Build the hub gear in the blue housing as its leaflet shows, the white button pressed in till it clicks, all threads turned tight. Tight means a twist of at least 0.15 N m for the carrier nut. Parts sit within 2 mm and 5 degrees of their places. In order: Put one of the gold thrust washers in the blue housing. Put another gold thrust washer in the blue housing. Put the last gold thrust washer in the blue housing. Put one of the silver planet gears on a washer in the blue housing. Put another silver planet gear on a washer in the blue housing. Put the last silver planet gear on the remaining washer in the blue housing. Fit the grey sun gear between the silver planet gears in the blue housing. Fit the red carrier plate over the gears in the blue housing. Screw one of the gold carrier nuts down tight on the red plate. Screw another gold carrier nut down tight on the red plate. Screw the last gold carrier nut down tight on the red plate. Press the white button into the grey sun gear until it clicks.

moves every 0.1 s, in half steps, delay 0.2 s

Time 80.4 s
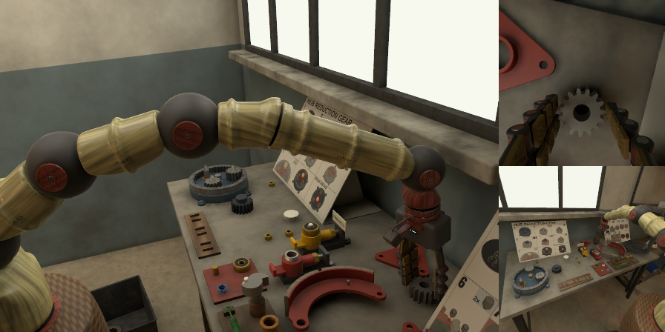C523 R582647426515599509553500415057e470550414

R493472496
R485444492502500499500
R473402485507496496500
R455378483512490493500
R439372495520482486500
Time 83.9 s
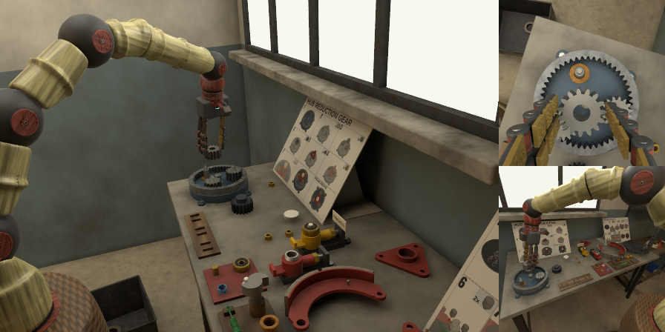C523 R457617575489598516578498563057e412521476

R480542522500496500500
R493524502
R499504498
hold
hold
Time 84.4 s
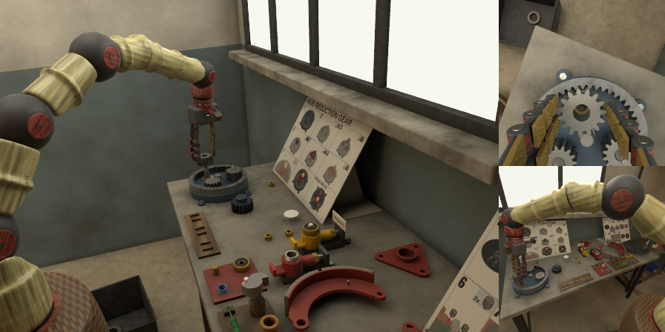C523 R451626583490599513575499566057e410528484

hold
hold
hold
R502494492
hold
hold
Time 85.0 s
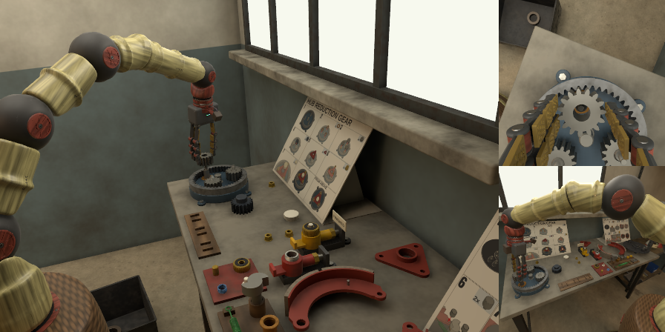C523 R451626582490599513575499566057e411528484

hold
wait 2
R499496498
R499500498
R499504496
R499506496
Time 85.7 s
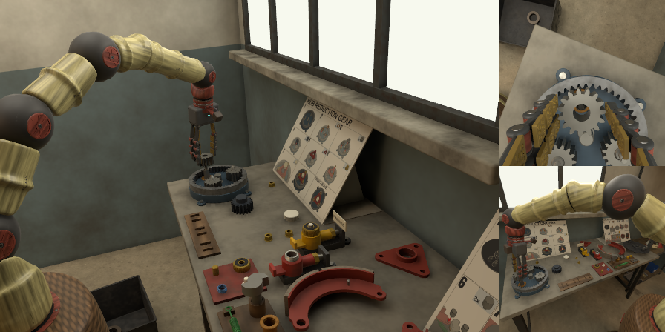C523 R452626582490599513575499566057e411528484

R499506496
R499506498
R499506498
R501506496
R501506496
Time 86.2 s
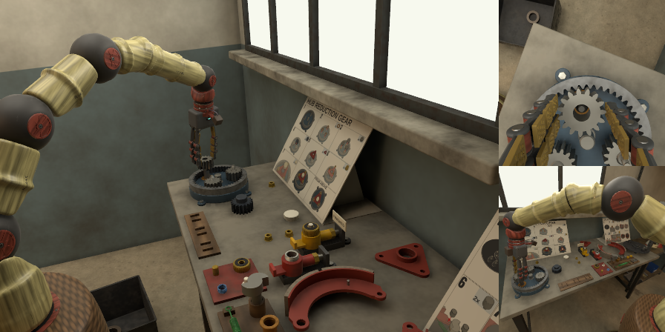C523 R451630582490599513575499566057e411529484

R499506496
R499506496
R499506496
R499508498
R499508498
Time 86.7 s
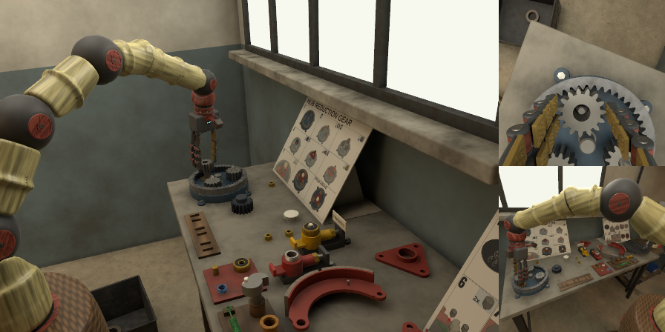C523 R452633582490599513575499566057e411530485

R500506498
R501504496
R501504496
R499506498
R499506498
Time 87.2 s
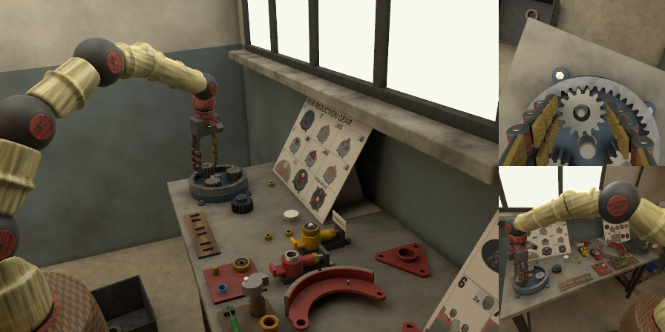C523 R452636582490599513575499566057e412531485

R499506498
R500504498
R499504498
R499502498
hold
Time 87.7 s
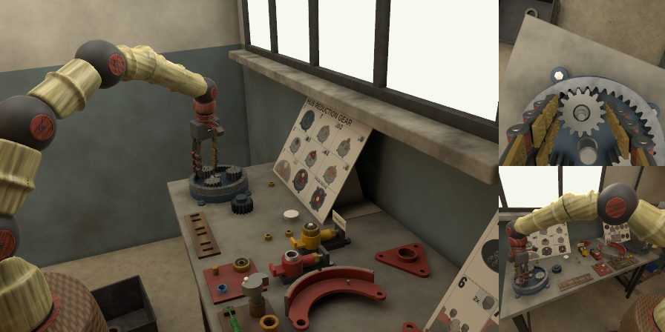C523 R452639582490599513575499566057e412533486

hold
R500498498500500500510
R500498498500500500507
hold
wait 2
R499496496
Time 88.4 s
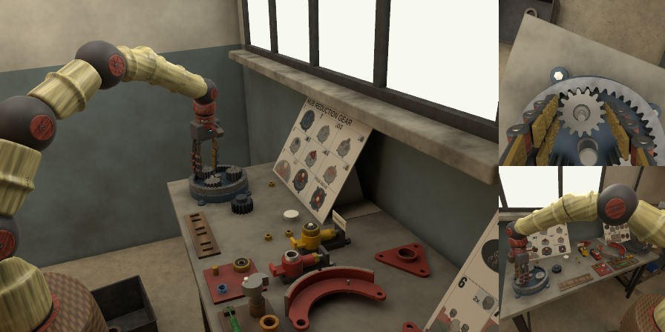C523 R452639582490599513575499566057e412533486

hold
hold
hold
hold
R503472495
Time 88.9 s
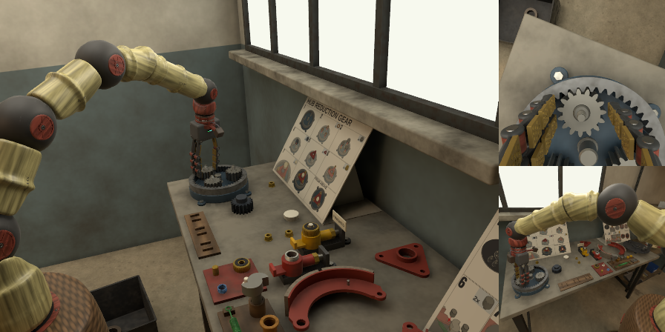C523 R451639582490599513575499566064e412533486

R507444489500500500487
R513412481
R521408464499500498500
R540426438497500497500
R557460411493500496500
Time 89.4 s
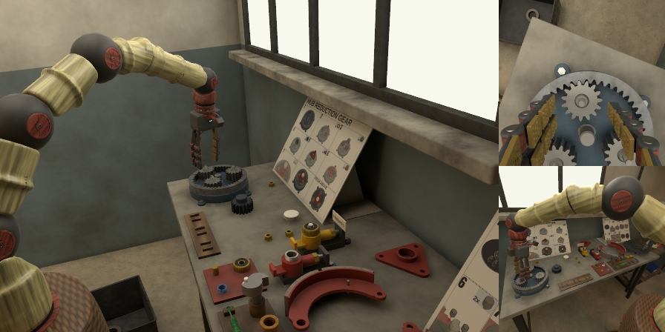C523 R454625579491599513575499566061e411526481

R572486392491500494500
R578496385489500493500
R577498379489500493500
R575504381488500491500
R568522391490500491500
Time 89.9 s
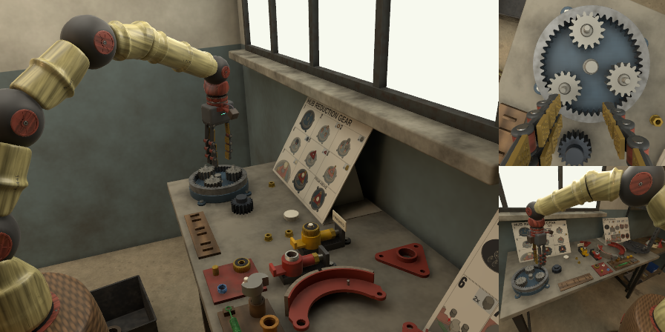C523 R471621554495600506575499566051e415517469

R557540411491500494500
R535552443
R515552473497500497500
R502532492
hold
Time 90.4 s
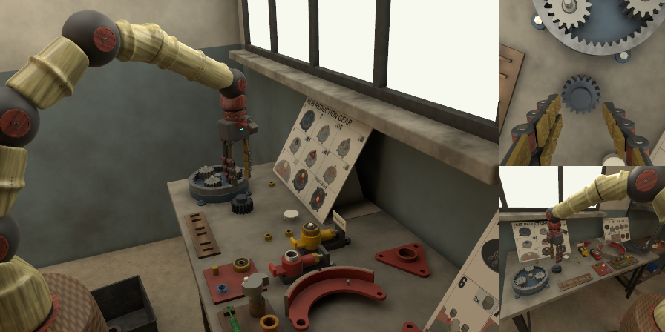C523 R483630535500600501575500566051e419517463

hold
hold
R501498496
hold
hold
